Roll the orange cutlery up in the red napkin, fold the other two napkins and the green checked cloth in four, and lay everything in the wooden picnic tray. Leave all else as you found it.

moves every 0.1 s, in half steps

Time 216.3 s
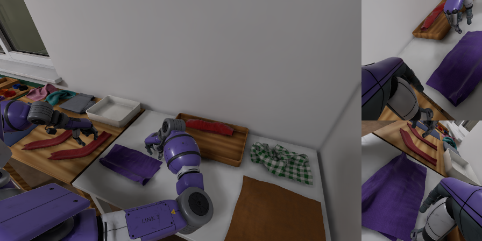C536 R463654394500600500418500557022t515521625i515572625m507543574r490540566e499618312 L390639404500600500424501435022t515479624i515427625m506457574r490460566e296594379

R494514507500480500500
R495516504500488500500
R499520503500494500500
R498522501
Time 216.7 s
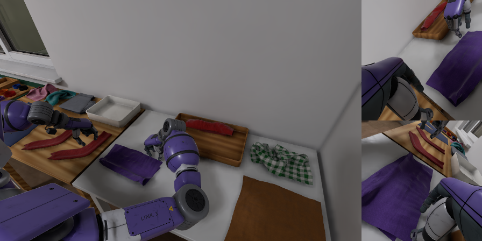C536 R462658395499600500412499548022t515521625i515572625m507543574r490540566e497619315 L390639404500600500424501435022t515479624i515427625m506457574r490460566e296594379

R500518500
R500514500
R500510500
R500506500
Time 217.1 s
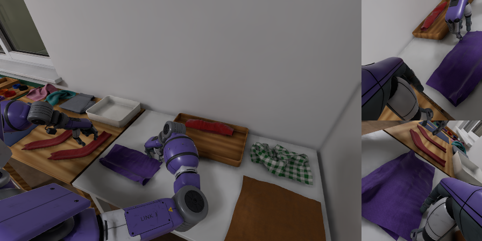C536 R462661395499600500412499548022t515521625i515572625m507543574r490540566e496620315 L390639404500600500424501435022t515479624i515427625m506457574r490460566e296594379

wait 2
R500500500
hold
R500502500
R500504500
R500508500
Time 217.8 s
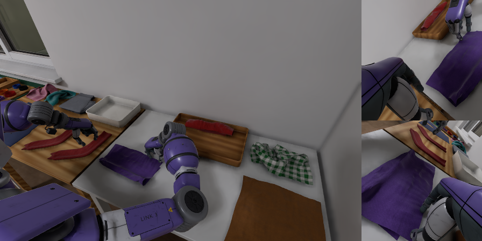C536 R462662395499600500412499548022t515521625i515572625m507543574r490540566e496620315 L390639404500600500424501435022t515479624i515427625m506457574r490460566e296594379

R500508500
R500510500
R500510500e502496499
R500508500
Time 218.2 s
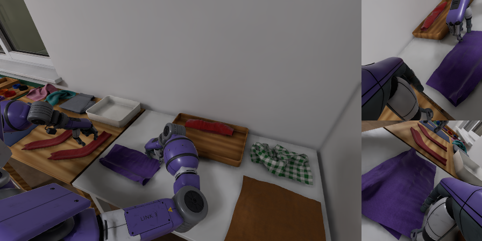C536 R462663395499600500412499548022t515521625i515572625m507543574r490540566e496621314 L390639404500600500424501435022t515479624i515427625m506457574r490460566e296594379

hold
R500506500
hold
Rt500501499
hold
Rt500503500i500498500
R498504501t500504500i500495500
R496504502
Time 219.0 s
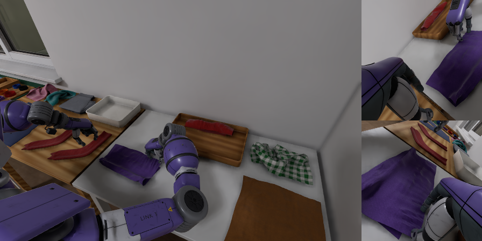C536 R462664396500600500412500548020t515522624i515570625m507543574r490540566e496620315 L390639404500600500424501435022t515479624i515427625m506457574r490460566e296594379

R494504502t500504500i500495500
R494504502t500504500i500495500
R494504502t500504500i500495500
R494504502t500504500i500495500
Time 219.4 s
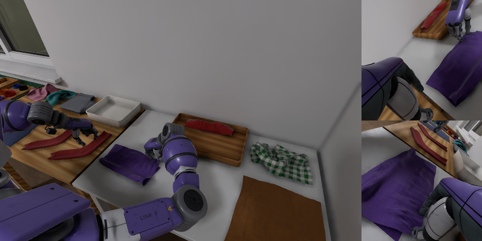C536 R461664396500600500412500548014t515525624i515565626m507543574r490540566e496620315 L390639404500600500424501435022t515479624i515427625m506457574r490460566e296594379

R494504502t500504500i500494500
R494504502t500504500i501494500
R494504502t500504500i501494500
R494506502t500504500i501493500
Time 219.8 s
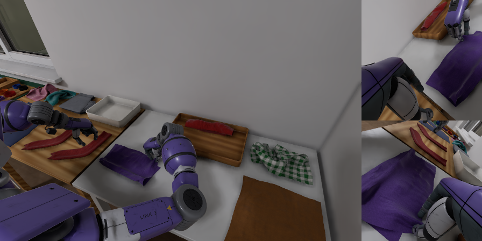C536 R460663397499600501412499548006t515530624i516559626m507543574r490540566e495620316 L390639404500600500424501435022t515479624i515427625m506457574r490460566e296594379

R494506502t500504500i501493500
R494506502t500505500i501493499
Rt500505500i501493498
R496504502t500505500i501494498
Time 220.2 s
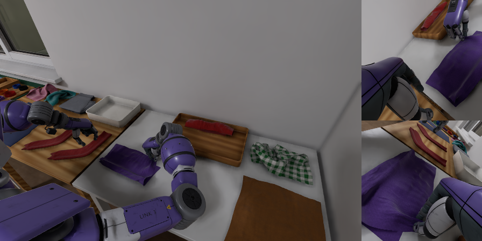C536 R459664397500600500412499548000t515534624i517550625m507543574r490540566e495621316 L390639404500600500424501435022t515479624i515427625m506457574r490460566e296594379

Rt500505500
Rt500503500i500499500
Rt501512496i501492497m500500499r500501499
R500506500t502521492i503481492m500500497r500500497
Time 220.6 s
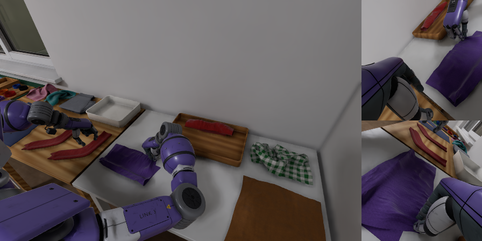C536 R459663397500600500412500548000t515535625i517550625m507543574r490540566e495621317 L390639404500600500424501435022t515479624i515427625m506457574r490460566e296594379

Rt503528488i505475487
Rm500500497r500500497
Rt503529488i505475487m500500497r500500497
Rm500500497r500500497
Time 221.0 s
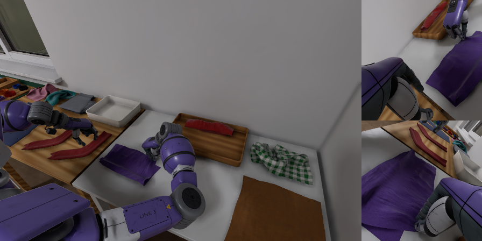C536 R459663397500600500412499548000t513537625i517548624m507543569r490540561e495621317 L390639404500600500424501435022t515479624i515427625m506457574r490460566e296594379

Rm500500497r500500497
Rt505529488m500500497r500501497
Rm500500497r500501497
R500504500i505475486m500500497
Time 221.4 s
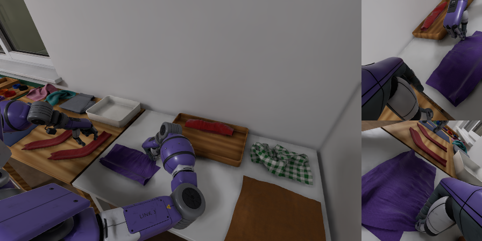C536 R459664397500600500412499548000t513537625i517548625m507543565r490541558e495621317 L390639404500600500424501435022t515479624i515427625m506457574r490460566e296594379

R501500497r500501498
R501496497501500502500m500501498
R501492497r500501499
R502486495503500503500m500501499r500501499
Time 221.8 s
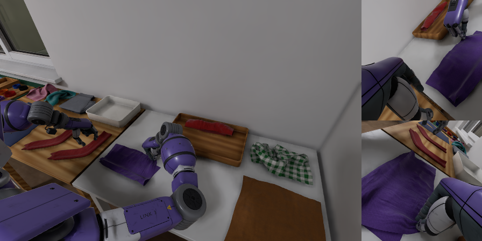C536 R459662397499600501412498548000t511539624i518547624m507544563r490542556e495621316 L390639404500600500424501435022t515479624i515427625m506457574r490460566e296594379

R502480495503500503500
R501480493502500504500
R501480493502500506500
R503480492
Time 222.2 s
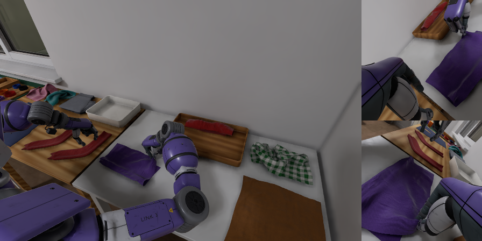C536 R459659395496600503412495548000t511539624i518547624m507545563r490543555e497620314 L390639404500600500424501435022t515479624i515427625m506457574r490460566e296594379

R502482490502500504500
R499484487502498504500
R498488486502498504500
R498490484502498504500
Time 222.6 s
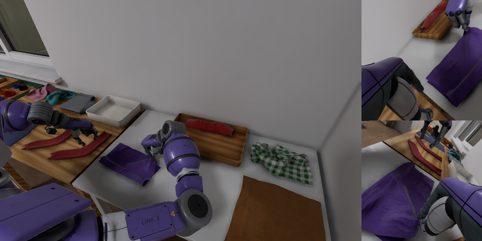C536 R459655393493600504412492547000t511539624i518547624m507545563r490543555e498619311 L390639404500600500424501435022t515479624i515427625m506457574r490460566e296594379

R496492480502498504500
R496490480502498504500
R497490482502498504500
R497492482500500504500
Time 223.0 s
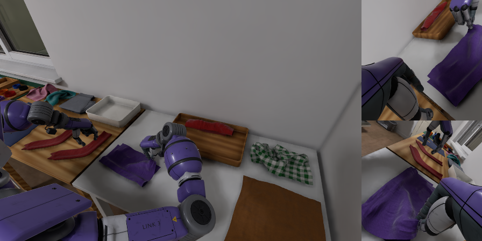C536 R458653389491599506412489545000t511539624i518547624m507545563r490543555e500619308 L390639404500600500424501435022t515479624i515427625m506457574r490460566e296594379

R496492480500500504500
R495494483502498504500
R498498484
R499504487501496502500
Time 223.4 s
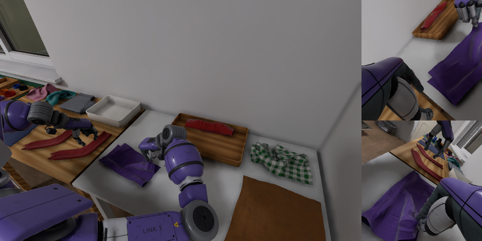C536 R457652385488599506411487544000t511539624i518547624m507545563r490543555e501620304 L390639404500600500424501435022t515479624i515427625m506457574r490460566e296594379

R500508489
R501512493
R500514496500498500500
R501516497500496500500
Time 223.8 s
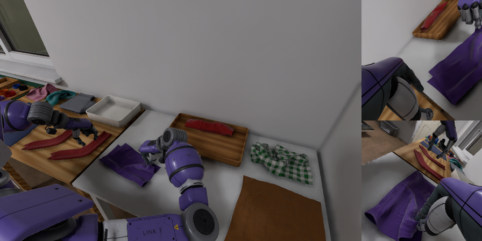C536 R457654383488599506410486542000t511539624i518547624m507545563r490543555e501621302 L390639404500600500424501435022t515479624i515427625m506457574r490460566e296594379

R503516501500496500500
R503514503
R504514505499498498500
R504514509499496498500
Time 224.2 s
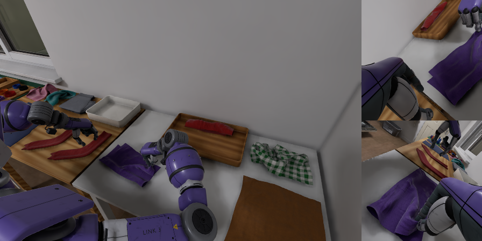C536 R458658384488599506409487540000t510539624i518547624m507545563r490543555e500622303 L390639404500600500424501435022t515479624i515427625m506457574r490460566e296594379

R505512511499496498500
R505512511499498498500
R504512509498498496500
R504510509
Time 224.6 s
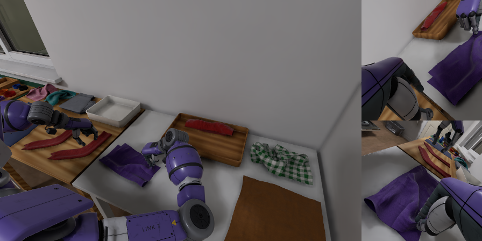C536 R459660386490599505408489539000t510539624i518547624m507545563r490543555e499622306 L390639404500600500424501435022t515479624i515427625m506457574r490460566e296594379

R505508507
R504506505
R502504504
hold
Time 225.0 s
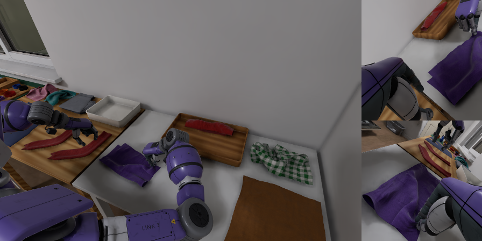C536 R460661387490599504408489538000t510539624i518547624m507545563r490543555e498623307 L390639404500600500424501435022t515479624i515427625m506457574r490460566e296594379

hold
L503500501500504500500
L505502502500508500500t500497500i500502500m500500499
L511504506500512500500t500490499i500509499m500500497r500500498
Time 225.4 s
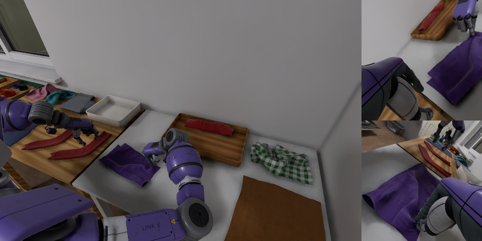C536 R460661387490599504408489538000t510539624i518547624m507545563r490543555e498623307 L390639404500600500422501437021t515478624i516427625m506457574r490460566e296594379

L516506506500518500500t500498500i500501500m500499500r500500501
L521508509500526500500t499503500m500500501r500500501
L526510511500530500500
L527512513500532500500m500500501
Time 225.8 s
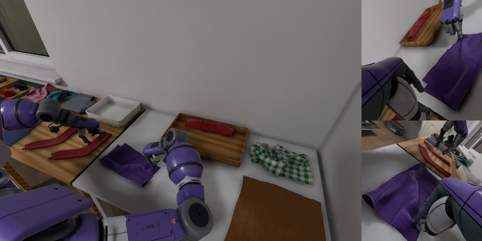C536 R460661387490599504408489538000t510539624i518547624m507545563r490543555e498623307 L396641407500600500411500455020t515477624i516429625m506457574r490460566e299595382

L527512513500534500500
L529510512500534500500e526498520
L529510512500536500500e530500520
L530510514501536497500
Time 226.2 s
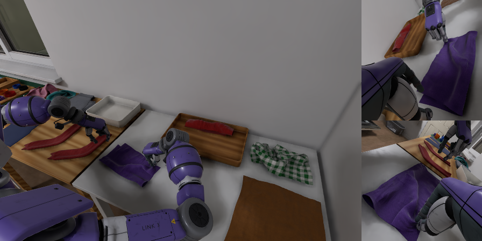C536 R460661387490599504408489538000t510539624i518547624m507545563r490543555e498623307 L402644409500600500402500480021t515478624i516428625m506457574r490460566e305596386

L530512514501534497500
L529512512500534500500
L529510512500534500500
L527510513500534500500
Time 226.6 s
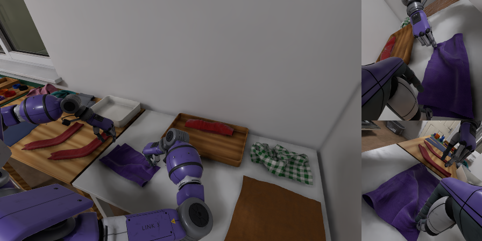C536 R460661387490599504408489538000t510539624i518547624m507545563r490543555e498622307 L408646412501600500400501505021t515478624i516428625m506457574r490460566e313599390

L528510514500534500500
L528512514502536499500
L530512514502536499500
L529512512501534502500
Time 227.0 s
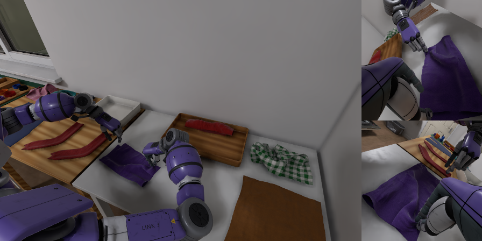C536 R460661387490599504408489538000t510539624i518547624m507545563r490543555e498622307 L414648415501600500404501528021t515478624i516428625m506457574r490460566e324602393

L527510513501534502500
L527510513502534499500
L527512513502532499500e557500511
L524514510500526500500
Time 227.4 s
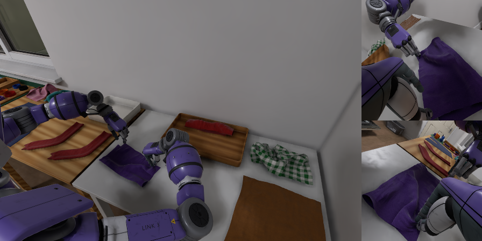C536 R460661387490599504408489538000t510539624i518547624m507545563r490543555e498623307 L420651417501600500415501553021t515478624i516428625m506457574r490460566e337603396

L518514507500522500500
L515516505500516500500
L510518504500510500500
L506520504
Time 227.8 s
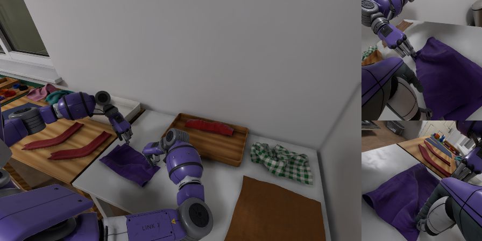C536 R460661387490599504408489538000t510539624i518547624m507545563r490543555e498623307 L423655418501600499421501562021t515478624i516428625m506457574r490460566e345604396

L505522502500504500500
L505520502
L504520500
L504518500
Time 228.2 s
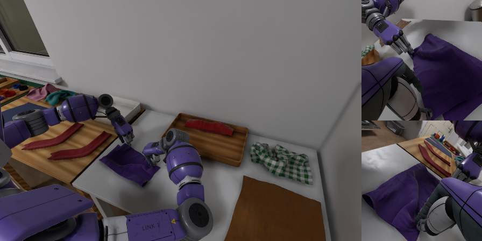C536 R460661387490599504408489538000t510539624i518547624m507545563r490543555e498623307 L424659419501600499422501563021t515478624i516428625m506457574r490460566e347606396

L503514501500502500500
L501508502
L500504500
L502502499
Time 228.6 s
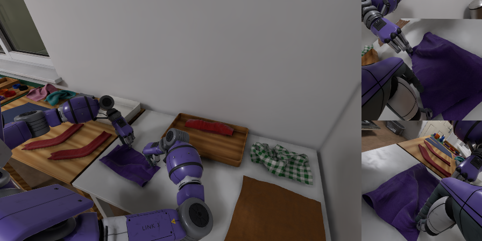C536 R460661387490599504408489538000t510539624i518547624m507545563r490543555e498623307 L424661419501600499423501564021t515478624i516428625m506457574r490460566e348607396

hold
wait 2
L500502500
L500504500
L500506500
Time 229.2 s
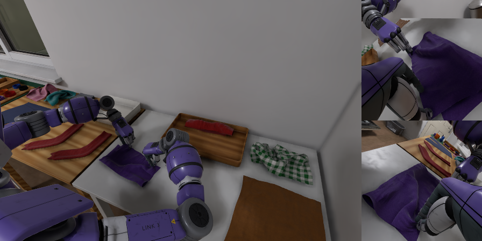C536 R460661387490599504408489538000t510539624i518547624m507545563r490543555e498623307 L424661419501600499423501564021t515478624i516428625m506457574r490460566e348607395

L500508500
L500510500
L500510500
L500508500
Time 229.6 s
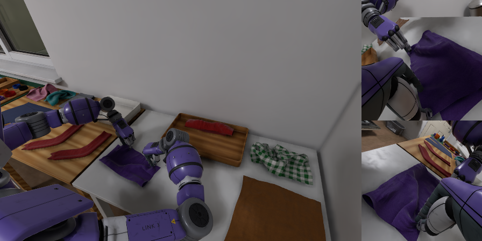C536 R460661387490599504408489538000t510539624i518547624m507545563r490543555e498623307 L424663419501600499423501564021t515478624i516428625m506457574r490460566e349608395

L500506500
hold
hold
L502504499t500496500i499504500
L503504497
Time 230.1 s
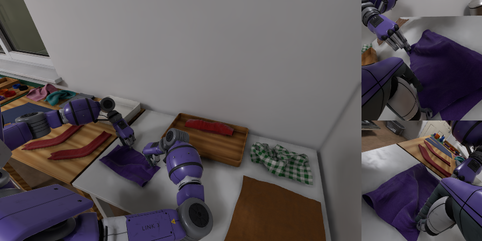C536 R460661387490599504408489538000t510539624i518547624m507545563r490543555e498623307 L425663419501600499423501564019t515477624i515430625m506457574r490460566e349609395

L505504496
L503504497t501497500i500504500
L503504497t500497500i500504500
L505504496i500504500
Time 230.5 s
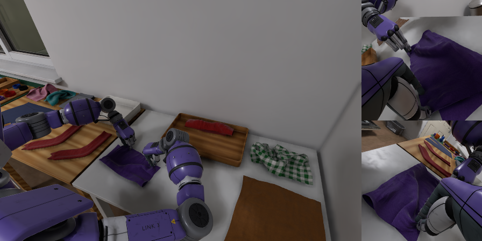C536 R460661387490599504408489538000t510539624i518547624m507545563r490543555e498623307 L426663418501600499423501564014t515474624i515434625m506457574r490460566e349609395

L505504496t500497500i500504500
L505504496t500497500i500504500
L503504497t500496500i500504500
L503504497i500504500
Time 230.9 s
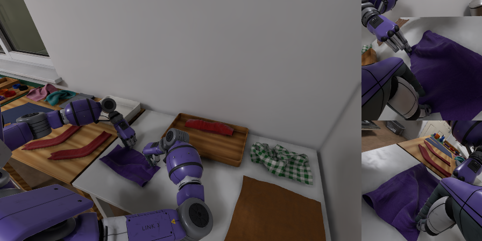C536 R460661387490599504408489538000t510539624i518547624m507545563r490543555e498623307 L427663417501600499423501564008t514471624i515439625m506457574r490460566e350609395

L505504496t500496500i500504500
L505504496t501496500i501504500
L503504497i500504500
L501504497t500496500i500504500
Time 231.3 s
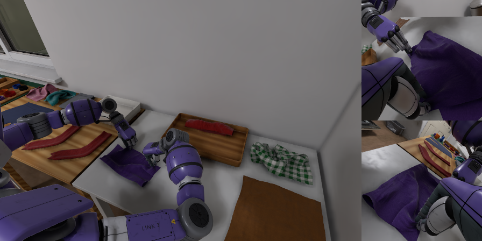C536 R460661387490599504408489538000t510539624i518547624m507545563r490543555e498623307 L428663417501600499423501564002t515467624i516444625m506457574r490460566e350609395

Lt500496500i500504500
L499504498t500496500i501505500
Lt500495500i501505499
Lt500495500i501506499
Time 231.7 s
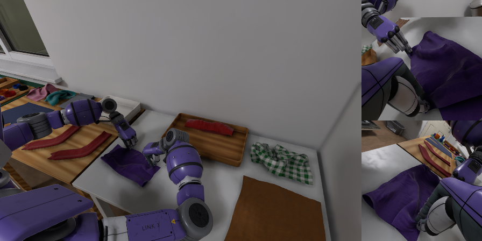C536 R460661387490599504408489538000t510539624i518547624m507545563r490543555e498623307 L428663416501600499423501563000t514464625i517449625m506457574r490460566e350609395

Lt501494500i501505499
Lt501493500
Lt501492499
Lt501490497i501507498
L500506500500500500500t502480493i502517493m500500497r500500497
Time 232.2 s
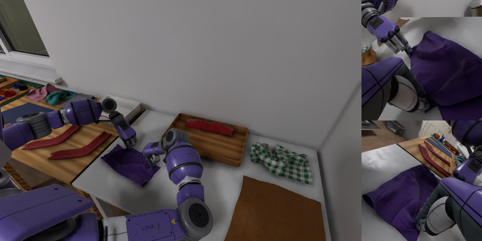C536 R460661387490599504408489538000t510539624i518547624m507545563r490543555e498623307 L428663416501600499423501564000t515463626i517448626m506456574r490460566e350609395

R500500500 L497504499t503472488i504526488
R500498500 L495502498t503470487i503527486m500500497r500500497
R497494499500502500500 L492498497497498499500m500500497r500500497
R495492498500506500500 L490492496497498497500t506470487i504527486m500500497r500500497e481492501
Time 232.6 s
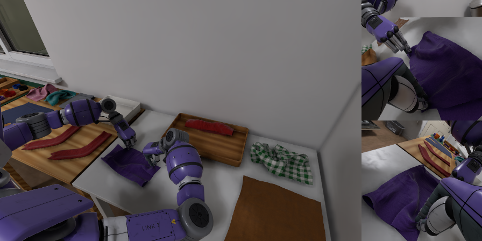C536 R460661387490599504408489539000t510539624i518547624m507545563r490543555e499623307 L427663416501600499423501563000t512461625i518450625m506456571r490460563e349609395

R495490498500508500500 L485484495498496496500t507470487m500500497r500500497
R495488498501508502500 L483482496498496494500m500500497r500500497
R492486497501508502500 L482482494496496495500m500500497
R492486497501508502500e509490490 L481480495496496495500m500500497r500499498
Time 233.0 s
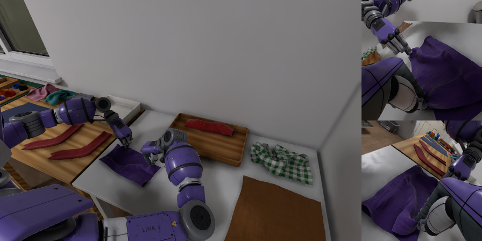C536 R458658387490599505411488544000t510539624i518547624m507545563r490543555e500622305 L423660415505600497421505561000t510460625i517451625m506456567r490460559e342608395

R492486497501508502500 L480480493496496495500m500500497r500499498
R495484498501510502500 L480482493496496495500
R495484498501510502500 L481482495496496495500m500499498r500499499
R492486497501508502500 L482480494496494495500
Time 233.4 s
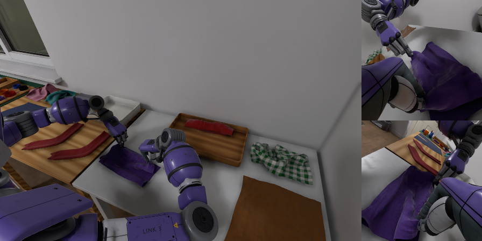C536 R457655386489599507414487550000t510539624i518547624m507545563r490543555e501620303 L419655414508600495419510558000t510460625i517451625m506456563r490459557e336607395

R491486495501508502500 L482480493496496495500r500499499
R492484490501508502500 L481480491496496495500r499499499
R490482487501506502500 L482480488496498495500
R489482485501502502500 L482480484497498497500r500499500
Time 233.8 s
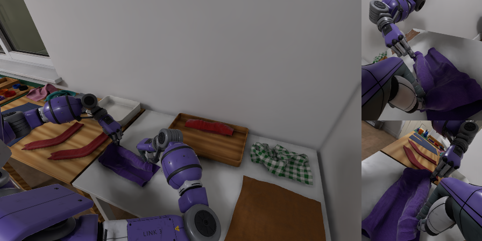C536 R455652385488599508417486554000t510539624i518547624m507545563r490543555e502619300 L416651412512599493418514556000t510460625i517451625m506455563r490457556e329607394

R490480480502502504500 L481478482497500497500
R488478477 L481476480497500497500
R487476475503500503500 L481478480
R487476475503500503500 L481478480498500496500
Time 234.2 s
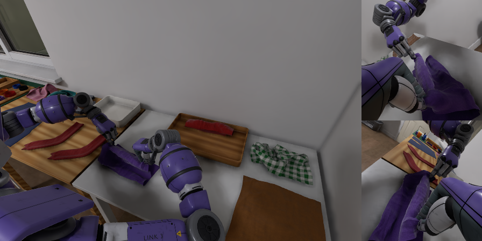C536 R452646380486599510418483555000t510539624i518547624m507545563r490543555e504618296 L411646407514599491418517555000t510460625i517451625m506455563r490457556e323605392

R487478475502500504500 L483478479
R489478474502500504500 L483476479497500497500
R489480474502500504500 L483478479497500497500
R487480475 L482482477497500497500
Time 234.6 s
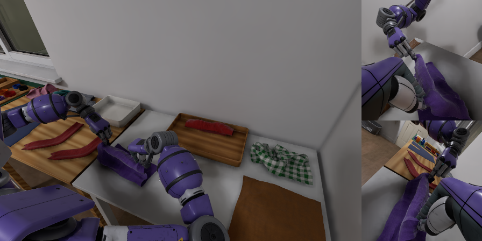C536 R449642375484598511419481555000t510539624i518547624m507545563r490543555e506616292 L408642403516598489419520555000t510460625i517451625m506455563r490457556e317604390

R486484478501500502500 L481486480e472490490
R488488477501500502500 L483488479499500498500e475488491
R488490477501500502500 L484488478
R488492477501500502500 L483492481497500499500
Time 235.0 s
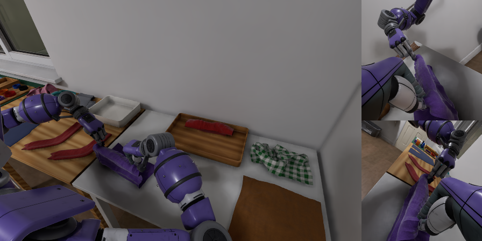C536 R446639369483598513419479555000t510539624i518547624m507545563r490543555e507615289 L404638398518598489419521555000t510460625i517451625m506455563r490457556e312602388

R486494478 L483494481
R486492478501500502500 L485494480
R488492477 L484492478499500498500
R489494479 L484492478
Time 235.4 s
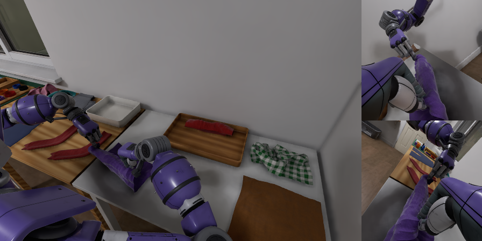C536 R443637365482597513419477554000t510540624i518547624m507545563r490543555e508614285 L401637394519597488419522554000t510460625i517451625m506455563r490457556e307602386

R487494479501498502500 L483494481
R487494479 L484494483497500499500
R490496482 L487496484
R492496486 L490496487
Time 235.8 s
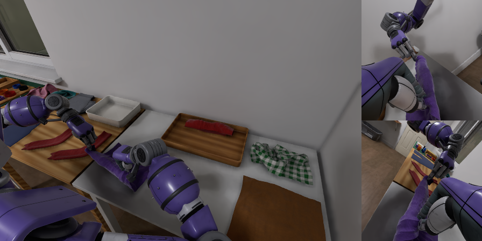C536 R440636360481597514419476554000t510540624i518547624m507545563r490543555e508613282 L398635389520597487419524554000t510460625i517451625m506455563r490457556e303601384

R496498491 L492498492
R498498494 L496498495
L497500499
hold
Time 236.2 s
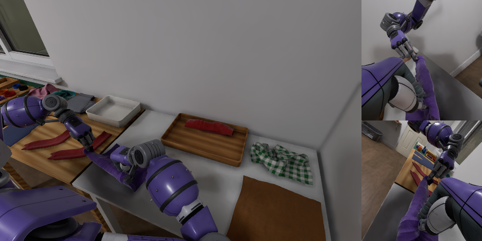C536 R439635359481597514419476554000t510540624i518547624m507545563r490543555e508612282 L397635387520597486419524554000t510460625i517451625m506455563r490457556e302600383

hold
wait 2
R503502503500502500500 L502502504
R504502505 L502502506
R504504509 L503504512500502500500
